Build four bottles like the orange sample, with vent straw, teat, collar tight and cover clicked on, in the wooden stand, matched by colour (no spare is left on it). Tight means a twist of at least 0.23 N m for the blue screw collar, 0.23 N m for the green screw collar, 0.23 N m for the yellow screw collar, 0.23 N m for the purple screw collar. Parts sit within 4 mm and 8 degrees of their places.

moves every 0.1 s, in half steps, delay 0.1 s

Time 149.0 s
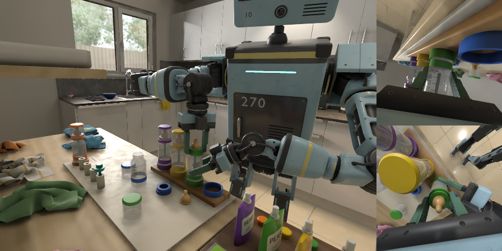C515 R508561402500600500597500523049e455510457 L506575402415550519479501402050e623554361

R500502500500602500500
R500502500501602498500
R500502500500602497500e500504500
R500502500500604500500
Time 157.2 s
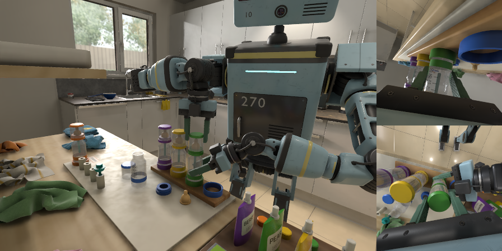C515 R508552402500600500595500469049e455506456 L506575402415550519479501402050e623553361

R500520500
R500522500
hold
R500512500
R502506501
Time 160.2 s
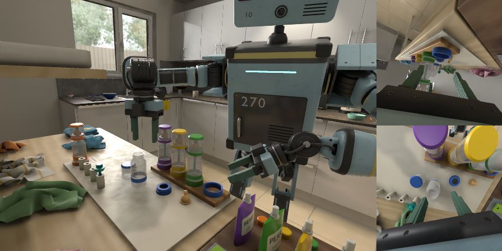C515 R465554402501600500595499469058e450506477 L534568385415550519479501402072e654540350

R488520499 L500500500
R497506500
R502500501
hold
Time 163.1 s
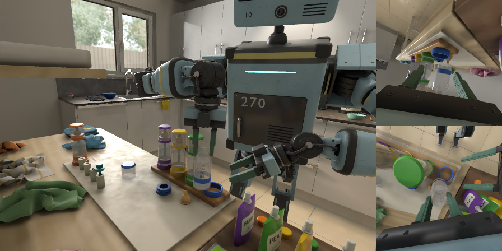C515 R515554384499600499598501478035e464509440 L535568385415550519478500402072e654540350

R540500521
R520500510
hold
hold
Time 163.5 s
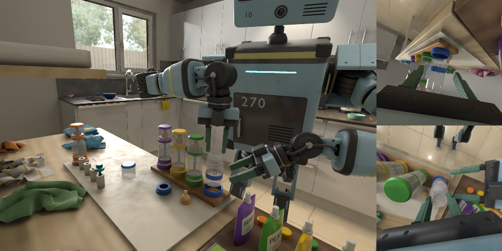C515 R522554387500600500598500479035e466509438 L535568385415550519479501402072e654540350

hold
R500512500
R499524502
R497530500
R498528499
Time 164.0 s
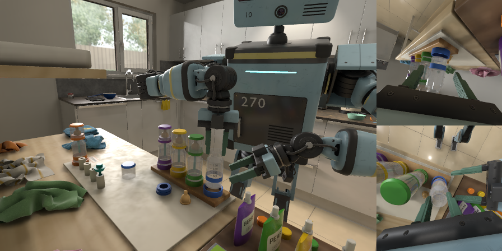C515 R522557387500600500598500479035e466511438 L535568385415550519479501402072e654540350

R500524500
R500518500
R500510500
hold
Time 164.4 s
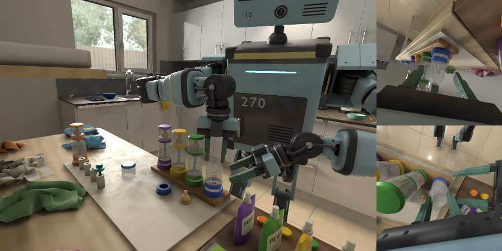C515 R522562387500600500598500479035e466514439 L535568385415550519479501402072e654540350

hold
R500500500500500500514
hold
hold
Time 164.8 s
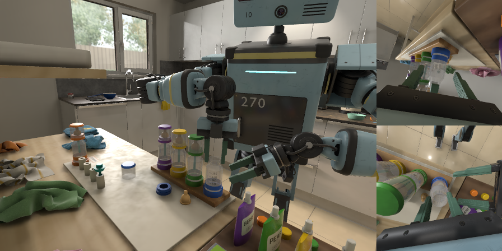C515 R522563387500600500598500479045e466514439 L535568385415550519479501402072e654540350

hold
R500498500
R498482499
R489466494500496500500
R462464480500486500500
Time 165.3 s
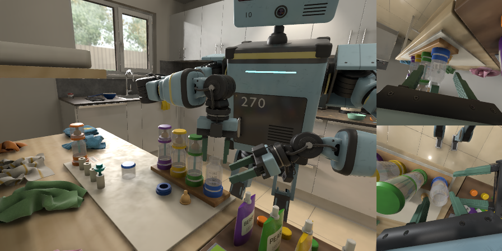C515 R521561387500600500598500479049e466513439 L535569385415550519479501402072e654540350

R433470465500476500497
R413486455500470500500
R403504455499466502500
R400514472499464502500e485490526
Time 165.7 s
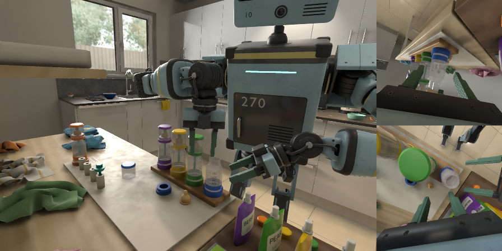C515 R509555380500600500600500495046e463509441 L535568385415550519479500402072e654540350

R395514494499464502500
R395514514499464502500
R397520531500464503500
R396516536499464502497
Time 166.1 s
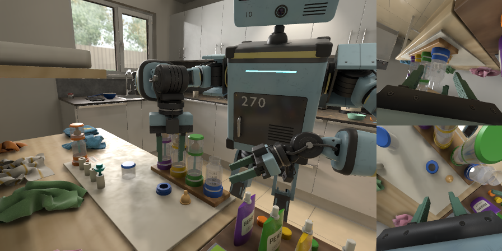C515 R486558378500600500597500522046e459508449 L535568385415550519478501402072e654539350

R397514534500464500500
R399516535502466501500
R399518535500466503500e484494546
R399516535499464502500e487492543
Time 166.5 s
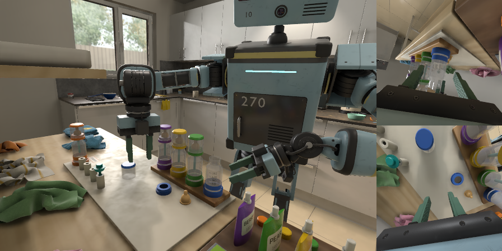C515 R464562386500600500588500548043e454509461 L535568385415550519479501402072e654539350

R399514535500464500497
R402514535500466500500
R411516532500470503500
R432512523500476503500
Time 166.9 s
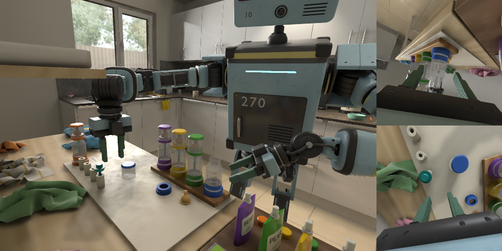C515 R442565393501600500572500569040e452508469 L535568385415550519479500402072e654539350

R456506514500484500500
R479502507500492500500
hold
R500500500
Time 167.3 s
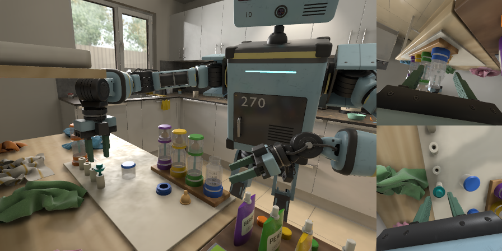C515 R431567397500600500563500578040e451508470 L535568385415550519479501402072e654539350

hold
R500504500
R500514500
R500526500
R501528498
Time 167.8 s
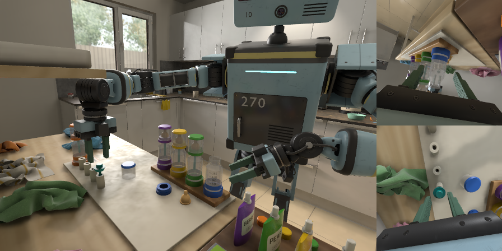C515 R431568397500600500563500578040e451509471 L535568385415550519479501402072e654539350

R501524498500500500474
R500514500
R500506500
R500502500
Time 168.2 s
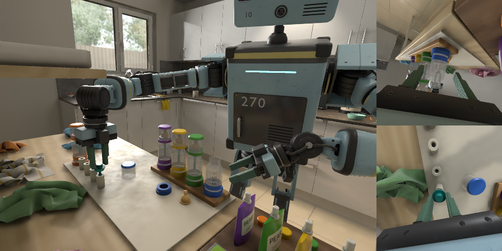C515 R431573397500600500563500578023e452511470 L535568385415550519479501402072e654540350

hold
hold
R500502500500500500495
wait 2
R500484500
R500462500
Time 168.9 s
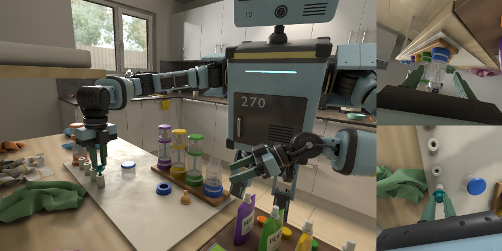C515 R431573397500600500563500578019e452511470 L535569385415550519479501402072e654539350

R502434501e495468506
R510418500500498500500e495462503
R538424497500488500500e496470505
R572444493500476500500e498480503
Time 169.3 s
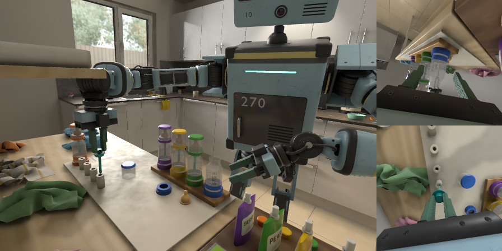C515 R433558397500600500561501579019e451505471 L535568385415550519478500402072e654540350

R591462490500468500500
R600474489501464498500
R604478487501464498500
R602478486500464500500
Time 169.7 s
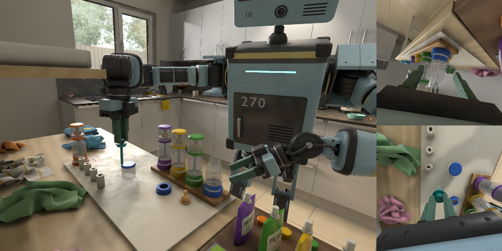C515 R453550395500600500540500591019e451503471 L535568385415550519478501402072e654540350

R604478487500464500500
R603480489501466498500e507490468
R601480488501466498500e510488462
R603480489500464500500e512490456
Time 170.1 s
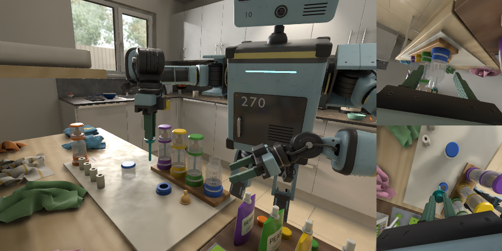C515 R475546392499600500515500599019e452501465 L535568385415550519479500402072e654539350

R603480489500464500500e515492448
R603478489501464498500e520492445
R603478489501466498500e524490440
R603480489500466500500e529488437
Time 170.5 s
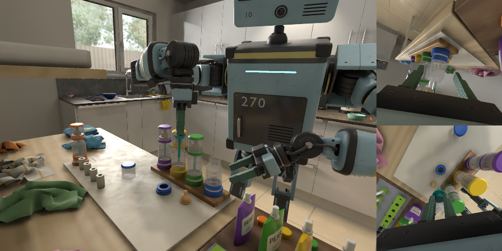C515 R498541390500600500487500599019e456499454 L535568385415550519479500402072e654540350

R597486490500466500500
R587484489498470499500
R566496493501478498500
R541504496501486498500
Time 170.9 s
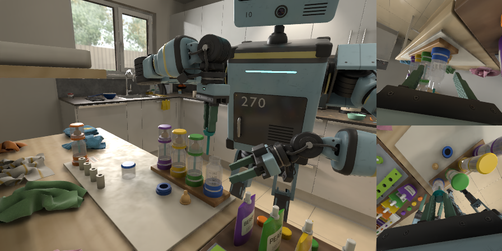C515 R518538388500600500464500593019e463497441 L535568385415550519479501402072e654539350

R518504499498492499500
R506502499
R500500500500500500500
hold
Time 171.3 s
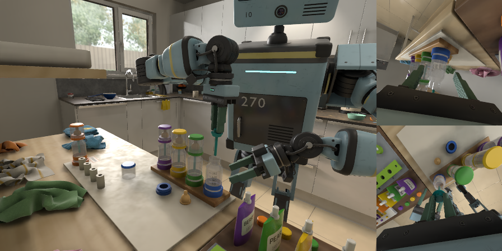C515 R522538388500600499459501591019e465498437 L535568385415550519478501402072e654539350

R498502499
R498516499
R500534500
R500554500
R498566499
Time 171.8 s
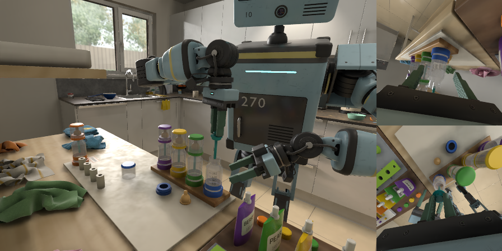C515 R522542388500600500459500591019e465500437 L535568385415550519479501402072e654539350

R498562499
R500546500500500500500
R500532500
R500524500e499504502
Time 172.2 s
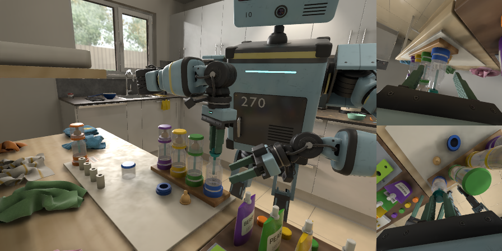C515 R522555387500600500459500591019e465507438 L535568385415550519479501402072e654540350

R500512500
hold
hold
R500502500501500498514
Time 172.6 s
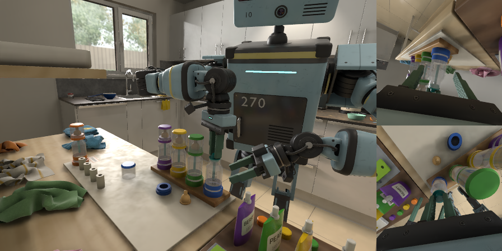C515 R522558387500600500459500591019e465507438 L535568385415550519479501402072e654540350

hold
R500500500500500500500
hold
R500488500
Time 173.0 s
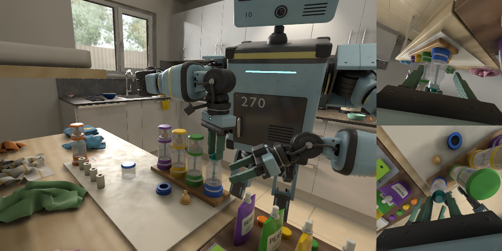C515 R522558387500600500460500591033e465508438 L535568385415550519479501402072e654540350

R497472500500498500500
R478472493500490500500
R447492484500480500500
R430526479500474500500
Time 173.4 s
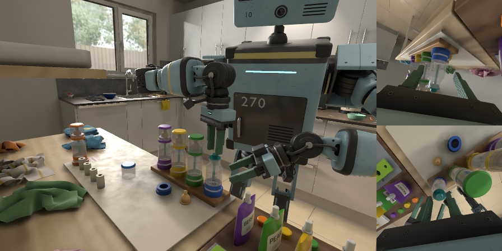C515 R520554387500600500456500590033e464505439 L535568385415550519479500402072e654540350

R430562479500474500500
R441584482499476502500
R455590486499480502500
R467580490499486502500
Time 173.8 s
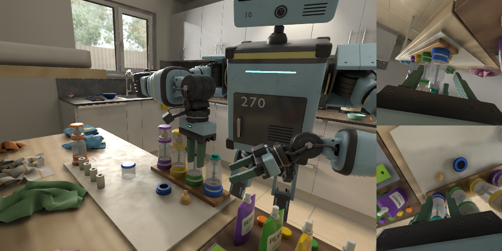C515 R506565382500600500440500580033e461510444 L535569385415550519479501402072e654540350

R478556493500492500500
R488532496500496500500 L500500500
R497514498
hold
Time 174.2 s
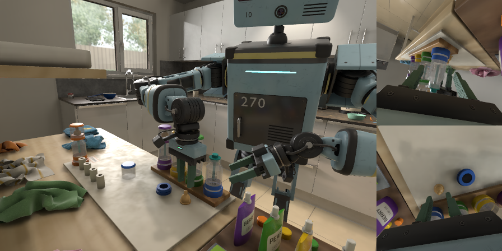C515 R500578381500600501434500575033e462516446 L535568385415550519479501402072e654540350

hold
R502512501500500500497
R500524503500500500496
R500536503e502510501
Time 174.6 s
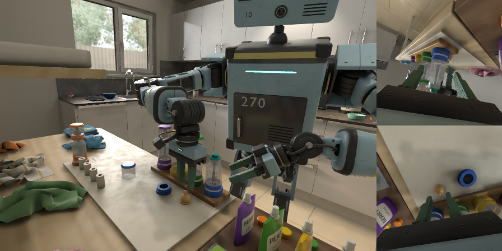C515 R500579381500600501434500575030e462517446 L535568385415550519478500402072e654540350

R500540500497500500503
R501534498
R502524501
R500512500
